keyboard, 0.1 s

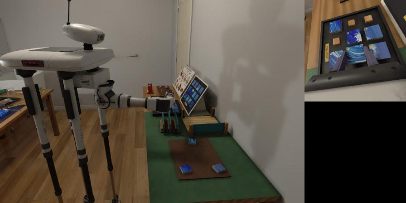R 125 672 1545, -2 69 73, 100 0 2, 49. Base. Camera 725, -1 38 93, 100 2 0

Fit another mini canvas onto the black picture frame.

> a1 f4 x10
